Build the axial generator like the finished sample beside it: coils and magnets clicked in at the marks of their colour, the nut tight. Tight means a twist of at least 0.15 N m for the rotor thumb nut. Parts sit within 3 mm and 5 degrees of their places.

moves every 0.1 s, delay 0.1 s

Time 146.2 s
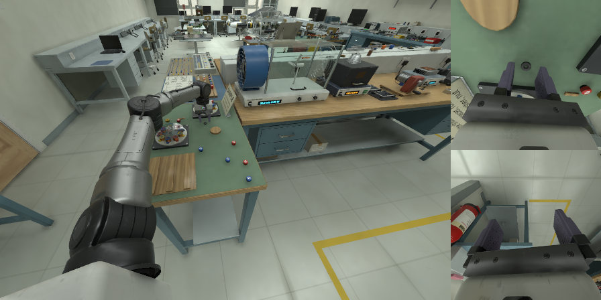C544 R595571129500600500464500593094e528537085 L471623437500600500401500485040e432569366 E569545

hold
L500506500
L500511500
L500513500
L500511500e504497500
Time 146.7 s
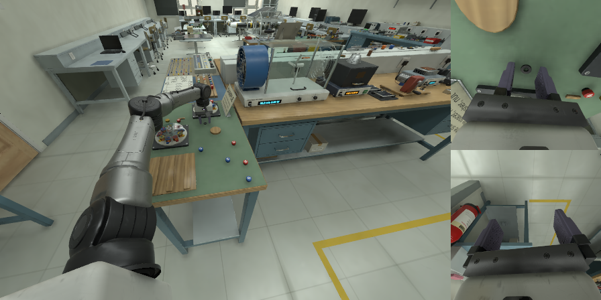C544 R595571129500600500464500593094e528537085 L471626437500600500401500485040e432570366 E569545

hold
L500501501
hold
hold
L500500500500500500460
hold
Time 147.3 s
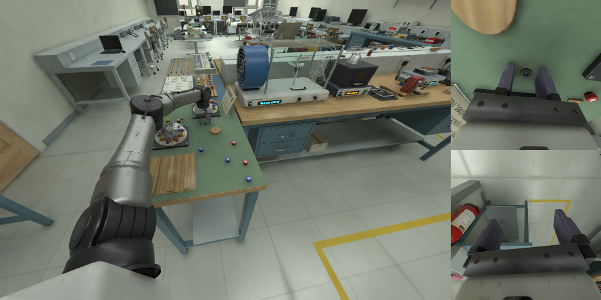C544 R595571129500600500464500593094e528537084 L471628437500600500401500485040e433569366 E569545

hold
hold
hold
hold
hold
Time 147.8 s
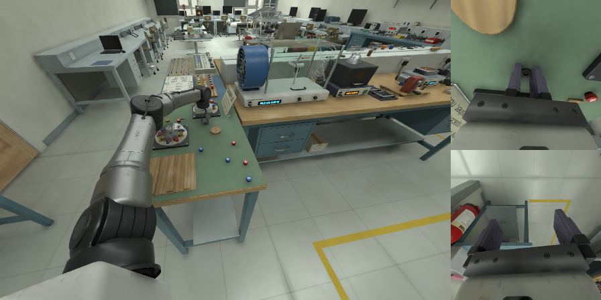C544 R595571129500600500464500593094e528537084 L471628437500600500401500485019e433569366 E569545

hold
L500491500
L498481498
L489468491
L477462482
L463463470e456548485
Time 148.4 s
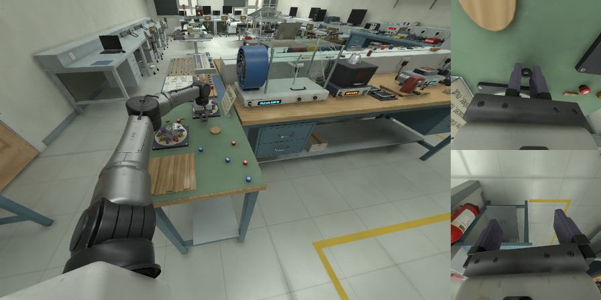C544 R595571129500600500464500593094e527537084 L469621436500600500401500485018e429571365 E569545

L453471463
L451480464
L458487468e468527479
L462491471e464507479
L460491470e457495475
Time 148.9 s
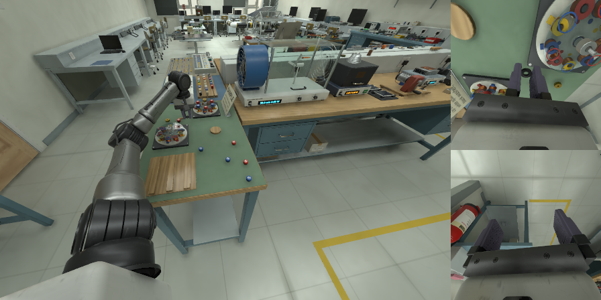C545 R595571129500600500464500593094e528537085 L449607420501600501401501485018e410592355 E569545

L458491468e456492472
L464495472e464495474
L473501479e475501479
L486508489e487505487
L495511496e495506494
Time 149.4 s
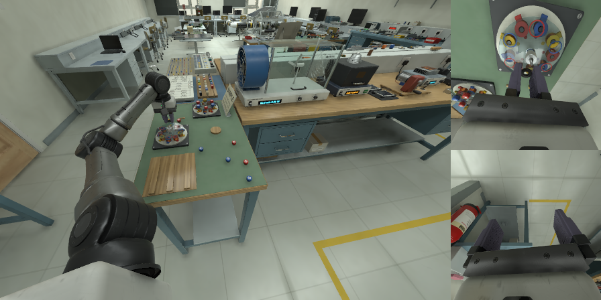C545 R595571129500600500464500593094e528537085 L431604406500600500401500485018e391591343 E569545

L500509500e499504498
Le501503500
hold
hold
hold
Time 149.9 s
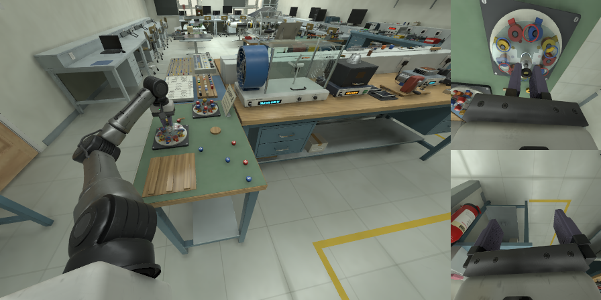C544 R595571129500600500464500593094e528537084 L430608405500600500401500485018e390594341 E569545

L500501500
L500503500
L500505500
L500505500
L500505500
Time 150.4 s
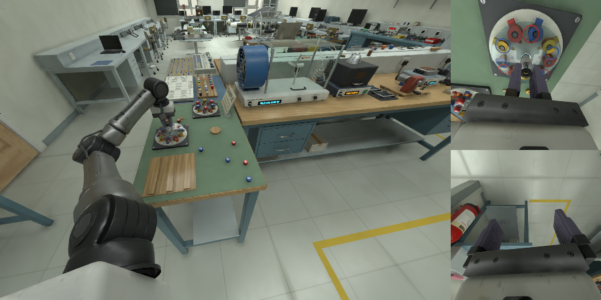C544 R595571129500600500464500593094e528537084 L430609405500600500401500485018e390594341 E569545

L500506500
L500506500
L500506500
L500505500
L500505500
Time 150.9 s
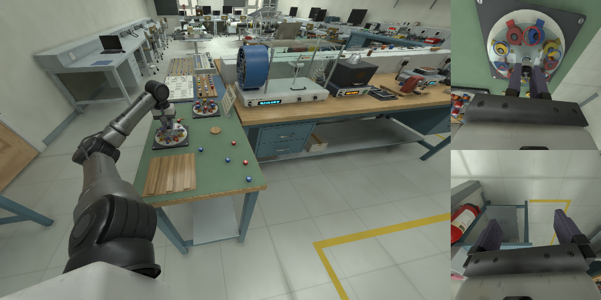C544 R595571129500600500464500593094e528537084 L430612405500600500401500485018e390595340 E569545

L500504500
L500503499
hold
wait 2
L500501500500500500510
L500500500
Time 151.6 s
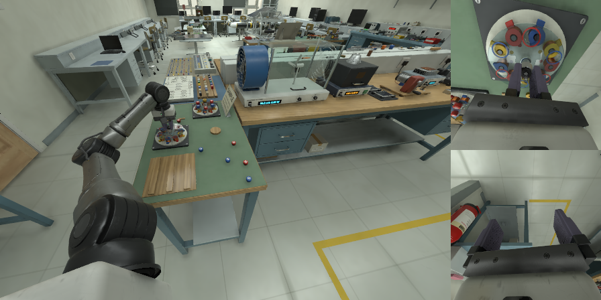C544 R595571129500600500464500593094e528537084 L430613405500600500401500485018e389595340 E569545

hold
hold
hold
hold
hold
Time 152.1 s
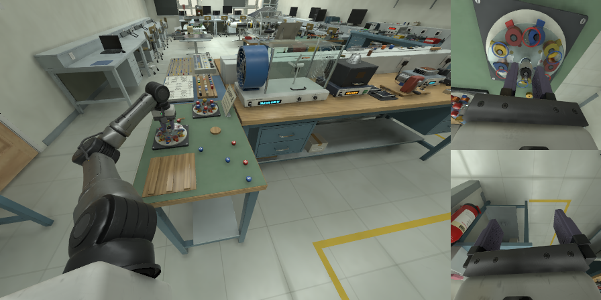C544 R595571129500600500464500593094e528537084 L430613405500600500401500485028e389595340 E569545

hold
L500492500500499500517
L499485503500498500500
L493483518500492500500
L486487534500484500500
L481491546500476500500e524487523
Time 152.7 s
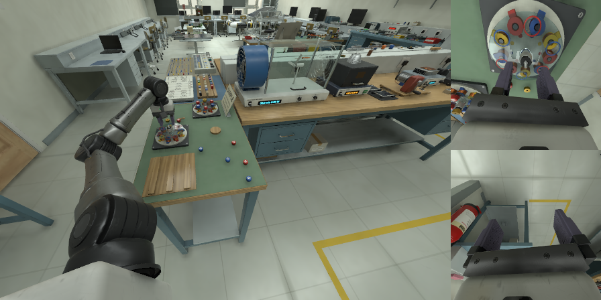C545 R595571129500600500464500593094e528537085 L428608410500600500402500478045e391593342 E569545

L479496550500471500500e529486525
L479503551500469501500e533483525
L480509548501469501500e535481525
L483517541501473501500
L486525533501478501500
